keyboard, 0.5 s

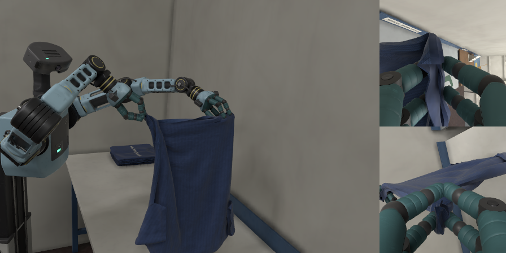R -144 293 1118, 74 67 8, -66 75 -7, 0, tips 19 -4 131, 19 5 132, -19 7 131, -19 -9 133. L 163 300 1252, 75 37 -55, 16 -90 -40, 0, tips 19 5 131, 19 -11 133, -19 -8 132, -19 5 131. Base. Camera 1750, 2 27 96, 100 -9 0

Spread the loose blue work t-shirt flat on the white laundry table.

R> d3 s5 k8 q12
